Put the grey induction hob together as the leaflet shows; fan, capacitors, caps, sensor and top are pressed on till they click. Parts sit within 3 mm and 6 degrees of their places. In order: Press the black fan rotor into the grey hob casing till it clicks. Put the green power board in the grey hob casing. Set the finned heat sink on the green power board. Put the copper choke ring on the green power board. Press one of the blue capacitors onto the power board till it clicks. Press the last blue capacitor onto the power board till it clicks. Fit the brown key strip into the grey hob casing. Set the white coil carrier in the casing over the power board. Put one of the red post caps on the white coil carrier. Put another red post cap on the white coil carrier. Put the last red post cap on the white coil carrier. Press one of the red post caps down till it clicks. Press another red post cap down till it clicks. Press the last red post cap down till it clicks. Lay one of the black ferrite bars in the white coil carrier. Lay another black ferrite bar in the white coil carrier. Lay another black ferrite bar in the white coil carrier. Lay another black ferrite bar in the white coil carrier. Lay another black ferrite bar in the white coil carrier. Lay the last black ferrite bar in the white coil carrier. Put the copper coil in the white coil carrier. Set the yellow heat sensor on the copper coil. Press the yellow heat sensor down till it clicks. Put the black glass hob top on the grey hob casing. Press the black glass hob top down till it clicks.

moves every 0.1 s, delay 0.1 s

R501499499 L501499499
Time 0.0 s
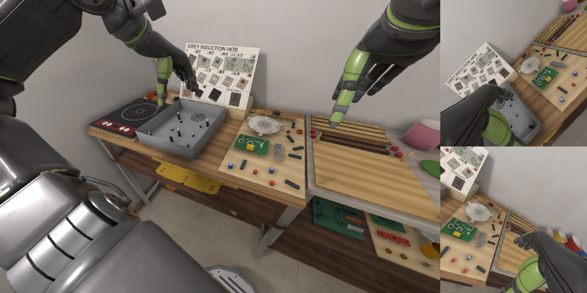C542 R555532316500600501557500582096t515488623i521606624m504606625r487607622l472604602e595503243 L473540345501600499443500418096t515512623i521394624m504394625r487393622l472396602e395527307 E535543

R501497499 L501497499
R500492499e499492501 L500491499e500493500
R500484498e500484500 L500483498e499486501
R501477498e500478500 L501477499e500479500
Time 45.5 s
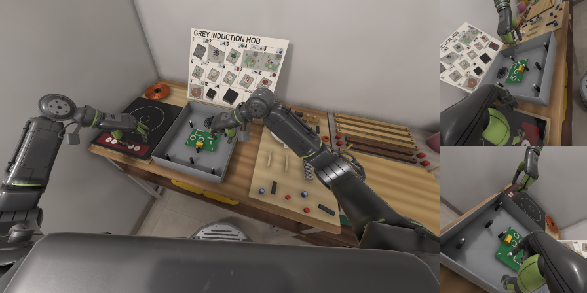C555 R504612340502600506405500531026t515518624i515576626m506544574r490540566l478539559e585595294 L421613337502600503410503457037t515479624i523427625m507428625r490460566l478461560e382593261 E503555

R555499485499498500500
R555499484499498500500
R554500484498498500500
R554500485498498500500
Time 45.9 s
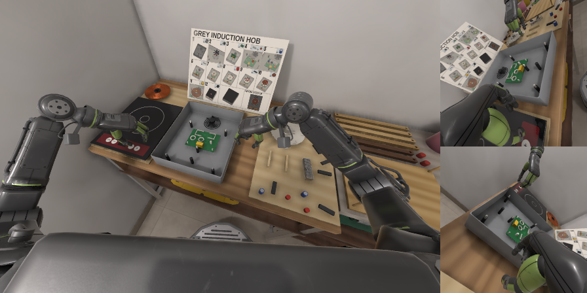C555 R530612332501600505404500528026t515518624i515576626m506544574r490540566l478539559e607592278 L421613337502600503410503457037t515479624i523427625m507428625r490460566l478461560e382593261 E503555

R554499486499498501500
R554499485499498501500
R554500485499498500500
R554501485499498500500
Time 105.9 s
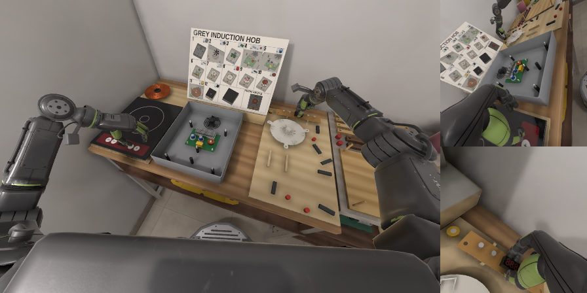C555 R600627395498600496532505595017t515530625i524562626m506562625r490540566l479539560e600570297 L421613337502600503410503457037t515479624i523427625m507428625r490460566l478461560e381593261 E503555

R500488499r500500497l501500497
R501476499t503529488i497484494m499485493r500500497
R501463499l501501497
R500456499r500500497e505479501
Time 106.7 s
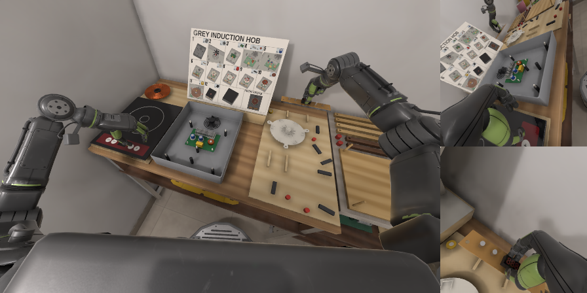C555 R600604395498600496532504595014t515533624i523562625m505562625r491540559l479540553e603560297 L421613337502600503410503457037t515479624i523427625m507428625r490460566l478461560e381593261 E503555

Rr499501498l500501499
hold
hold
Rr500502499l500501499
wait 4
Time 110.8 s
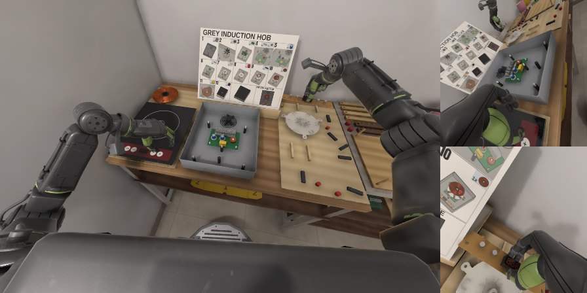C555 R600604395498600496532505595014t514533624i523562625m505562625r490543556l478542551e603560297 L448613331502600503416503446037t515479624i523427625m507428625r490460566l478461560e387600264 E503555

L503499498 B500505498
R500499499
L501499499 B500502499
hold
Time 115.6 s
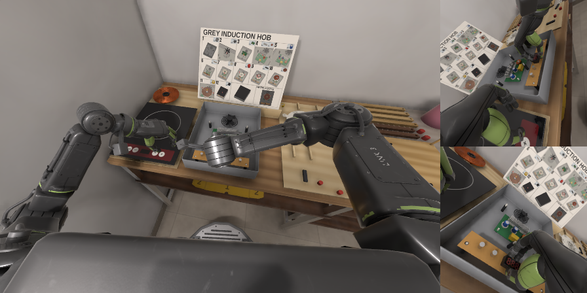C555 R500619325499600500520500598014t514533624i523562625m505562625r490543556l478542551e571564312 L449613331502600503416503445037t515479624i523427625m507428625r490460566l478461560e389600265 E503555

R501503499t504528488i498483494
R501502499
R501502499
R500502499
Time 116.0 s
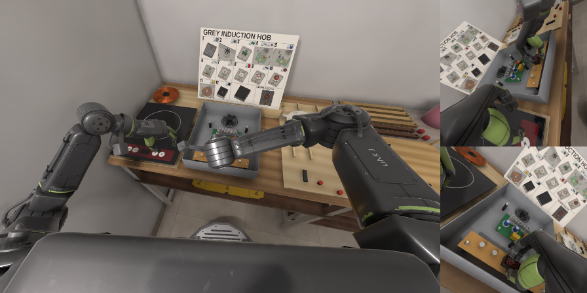C555 R500621325498600500520500598014t514533624i523561625m505562625r490543556l478542551e571565312 L449613331502600503416503445037t515479624i523427625m507428625r490460566l478461560e389600265 E503555

R500502499
R501501499
R501499499
hold
hold
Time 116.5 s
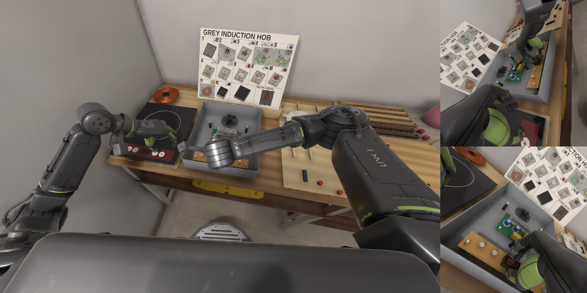C555 R500622325498600500520500598014t514533624i523561626m505562625r490543556l478542551e571566312 L449613331502600503416503445037t515479624i523427625m507428625r490460566l478461560e389600265 E503555

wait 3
Rt502522492i499487495m500489495
Rt501508498i500496499m500496499
Rt500499500i500501500m500501500
Rt500497500i499503500m500503500
Rt500495500i499505500m500505500
Rt501495500i500505500m500505500r500498503l500500503
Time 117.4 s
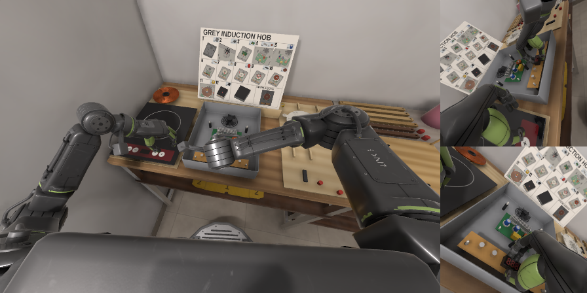C555 R500622325498600500520500598020t514529624i523564626m506565625r490543556l478542551e571566312 L449613331502600503416503445037t515479624i523427625m507428625r490460566l478461560e389600265 E503555

Ri501503500m500503500r500497504l500499503
Rt501499500m501501500r500498506l501498506
Rl500499504
Rr500500503l500500503
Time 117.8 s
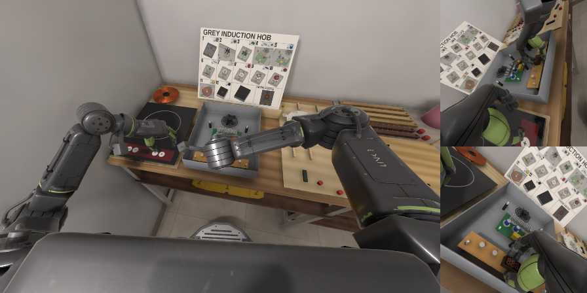C555 R500622325498600500520500598026t514527624i523567626m506568625r490540561l479540555e571566312 L449613331502600503416503445037t515479624i523427625m507428625r490460566l478461560e389600265 E503555

R501497499r500500502l500500502
R501490499r500500502
R501484499r500500502
R500482499r500500502l500500501
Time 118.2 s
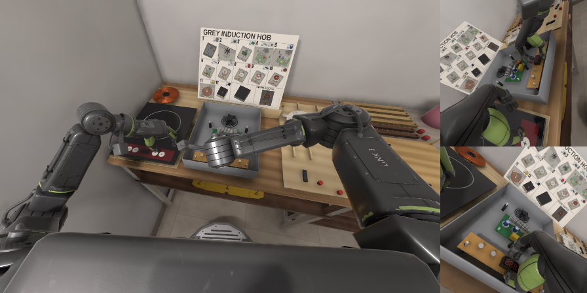C555 R500619325498600500520500598026t515527624i524567626m507568625r490540564l478540558e571564312 L449613331502600503416503445037t515479624i523427625m507428625r490460566l478461560e389600265 E503555

R500484499
R501490499
Rl501499501
hold
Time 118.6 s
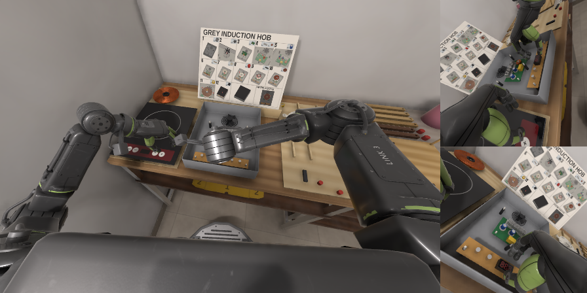C555 R500615325499600500520500598026t515527624i524567626m507568625r490540566l479539560e571562312 L449613331502600503416503445037t515479624i523427625m507428625r490460566l478461560e389600265 E503555

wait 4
R502499499
hold
hold
hold
Rt500499500i500502500m500499499
Rt500491502i499511502m499491494
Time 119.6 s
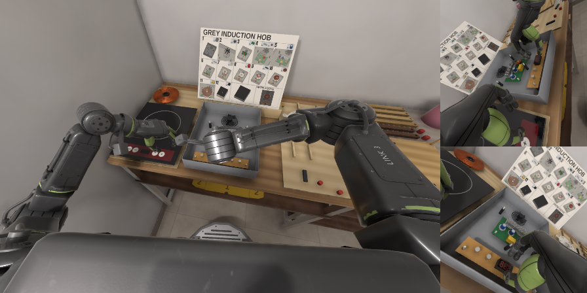C555 R500615325498600500520500598026t515527624i524567626m507568625r490540566l479539560e572562312 L449613331502600503416503445037t515479624i523427625m507428625r490460566l478461560e389600265 E503555

Rt500477502i496525502m498478477
Rt500467500i494532499m499478462
Rt501470497i493527496m499486459
Ri498515496m501495475
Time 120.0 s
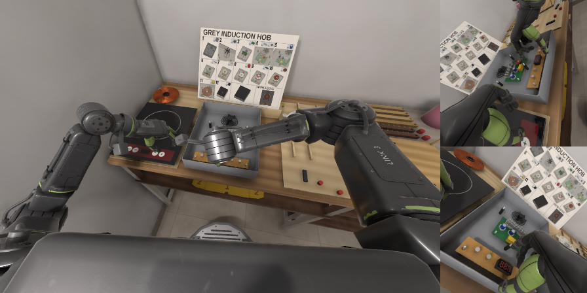C555 R500615325499600500520500598054t515501626i520596627m505545595r490540566l479539560e572562312 L449613331502600503416503445037t515479624i523427625m507428625r490460566l478461560e389600265 E503555

Ri498506498m501500488
Rt500497499i498502499m501500495
hold
Rm500500498
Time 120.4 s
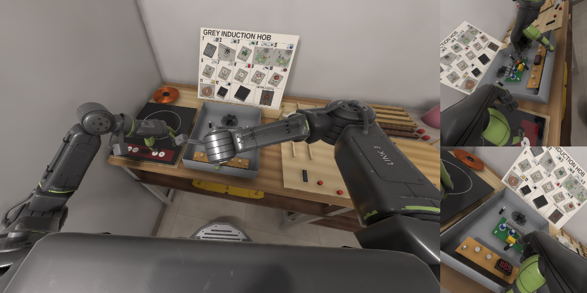C555 R500615325499600500520500598071t515488623i516605624m506544576r490540566l479539560e572562312 L449613331502600503416503445037t515479624i523427625m507428625r490460566l478461560e389600265 E503555

R506495502t500517501i500490501m500500499
R517486508501498500500i500488501
R530483515501496500500t500515501i500488501
R540487521500495500500t500512500i500488500e544484486
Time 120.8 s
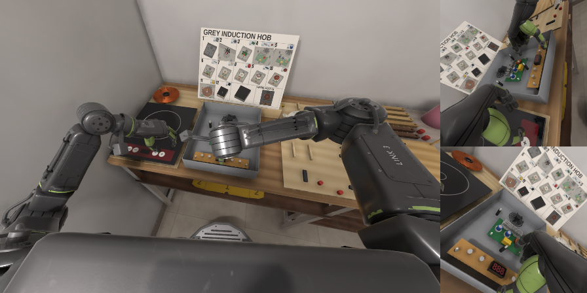C555 R507610329499600501517499599049t516504624i515593625m506544575r490540566l479539560e580559310 L449613331502600503417503445037t515479624i523427625m507428625r490460566l478461560e389600265 E503555

R546493524500495499500t500515500i500488500
R547496525500494500500t500514500i500489500
R546497525500493500500i500489500
R546498524501493500500t500502500i500495500
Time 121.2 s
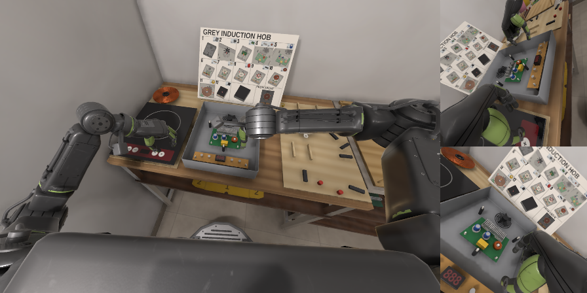C555 R526608340499600500508500600028t515519624i515579626m506544574r490540566l479539560e600555300 L449612331502600503416503445037t515479624i523427625m507428625r490460566l478461560e388600265 E503555

R546499524501493500500t500501500i500495500e536493471
R547499525500493500500i500497500
R547499525500493500500t500511498i501487498m500500498r500500499l500500498
R546499524501493500500t500505499i500494499m500500499r499500500l500500499
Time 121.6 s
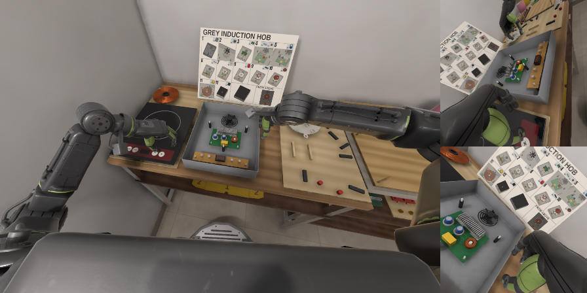C555 R546608351499600500498500600022t515521624i516572625m506543574r490540566l479539559e614553288 L449613331502600503416503445037t515479624i523427625m507428625r490460566l478461560e388600265 E503555

R546499524501492499500t501516497i502485497m500500497r500500498l500501498
R545499524500492499500t500495501i499506501m500500501r500500501l500500501
R545499524500493500500
R546499525501493500500e507497490
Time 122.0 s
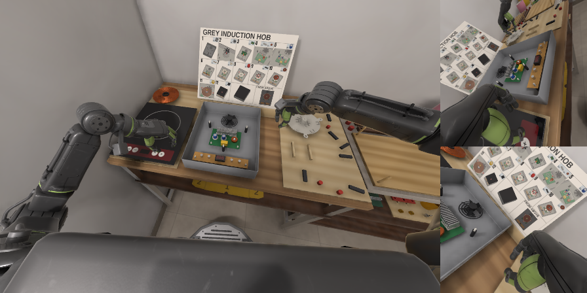C555 R565608362499600500487500599016t516525624i516570625m506543573r490540566l479539559e620553280 L449613331502600503416503445037t515479624i523427625m507428625r490460566l478461560e388600265 E503555

R546500524501492500500e503497496
R546500524501493499500
R545502524501493499500
R545504524500493499500
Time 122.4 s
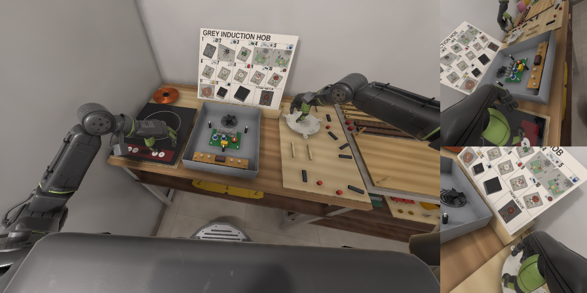C555 R585609373499600501476499597022t515521624i515573625m506543574r490540566l479539559e621553279 L449613331502600503416503445037t515479624i523427625m507428625r490460566l478461560e388600265 E503555

R543509523500494499500
R541514521501495500500
R531519516501496500500
R517522508500497499500
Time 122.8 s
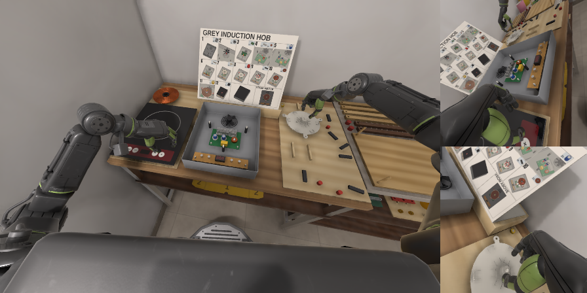C555 R602615382498600501469499595022t515521624i515573625m506543574r490540566l479539559e616558285 L449613331502600503416503445037t515479624i523427625m507428625r490460566l478461560e388600265 E503555

R506518502
hold
hold
hold
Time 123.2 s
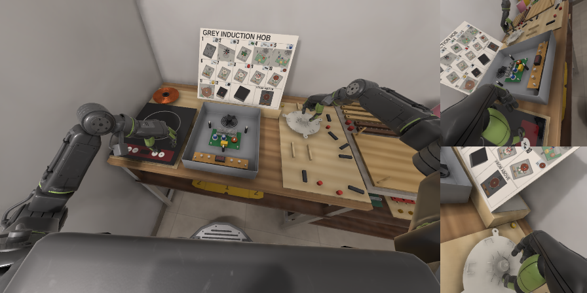C555 R603620383499600501467499595022t515521624i515573625m506543574r490540566l479539559e615561286 L449613331502600503416503445037t515479624i523427625m507428625r490460566l478461560e388600265 E503555

hold
hold
R499499499
R498498499
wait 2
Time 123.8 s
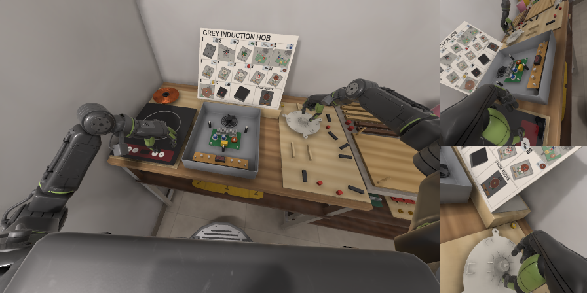C555 R603620383500600501467499595022t515521624i515573625m506543574r490540566l479539559e615561286 L449613331502600503416503445037t515479624i523427625m507428625r490460566l478461560e388600265 E503555

hold
R499501499
R499504498501500501500
R499510498
R499514498500500500500
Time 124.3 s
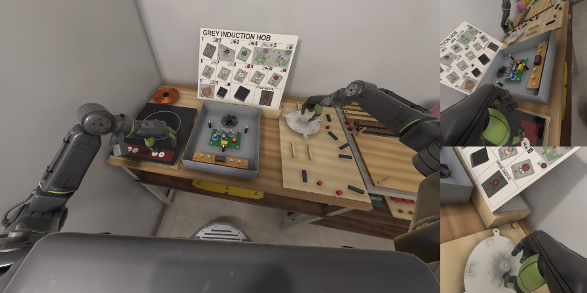C555 R603623383499600501468498595022t515521624i515573625m506543574r490540566l479539559e615562286 L449613331502600503416503445037t515479624i523427625m507428625r490460566l478461560e388600265 E503555

R499511499
R500507499
R500503499
hold
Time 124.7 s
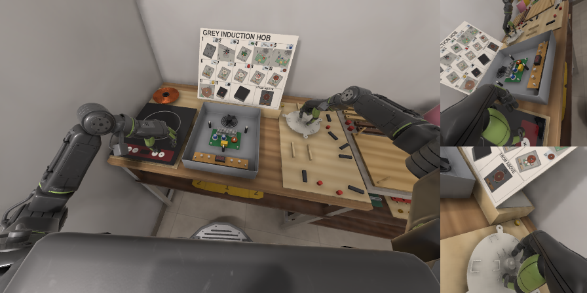C555 R603627383499600501467499595022t515521624i515573625m506543574r490540566l479539559e614564286 L449613331502600503416503445037t515479624i523427625m507428625r490460566l478461560e388600265 E503555

hold
Rt500506500i500495500
hold
Ri500495500
Rt500505500i500495500
